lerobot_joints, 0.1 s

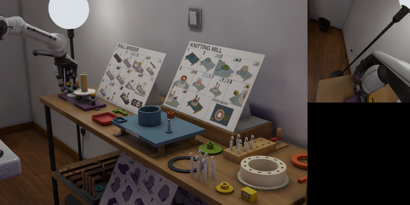R joints -30 18 95 11 40 -45, 596 384 36, -1 -2 -100, 64 77 -2, 16, tips 21 48 176, 34 85 178, 8 85 177, -15 61 79, -31 59 72. Torso joints 289. Base. Camera -294 -1748 638, 54 79 -30, 82 -57 -2
{"j1.pos": -29.9, "j2.pos": 18.2, "j3.pos": 94.7, "j4.pos": 10.7, "j5.pos": 40.1, "j6.pos": -44.9, "grip.pos": 12, "thumb_x.pos": 20.8, "thumb_y.pos": 47.7, "thumb_z.pos": 176.2, "index_x.pos": 33.8, "index_y.pos": 84.6, "index_z.pos": 178.3, "middle_x.pos": 8.5, "middle_y.pos": 85.5, "middle_z.pos": 177.3, "ring_x.pos": -14.7, "ring_y.pos": 61.0, "ring_z.pos": 79.1, "little_x.pos": -31.3, "little_y.pos": 59.4, "little_z.pos": 71.8, "t1.pos": 289.3, "forward.pos": 0.0, "left.pos": 0.0, "turn_left.pos": 0.0}

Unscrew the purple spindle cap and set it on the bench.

{"j1.pos": -29.7, "j2.pos": 18.5, "j3.pos": 96.4, "j4.pos": 13.3, "j5.pos": 37.5, "j6.pos": -46.0, "grip.pos": 1, "thumb_x.pos": 27.1, "thumb_y.pos": 90.1, "thumb_z.pos": 158.0, "index_x.pos": 29.7, "index_y.pos": 60.9, "index_z.pos": 168.5, "middle_x.pos": 7.8, "middle_y.pos": 66.4, "middle_z.pos": 168.3, "ring_x.pos": -15.0, "ring_y.pos": 61.5, "ring_z.pos": 78.8, "little_x.pos": -30.6, "little_y.pos": 59.3, "little_z.pos": 71.8, "t1.pos": 289.4, "forward.pos": 0.2, "left.pos": 0.0, "turn_left.pos": 0.0}
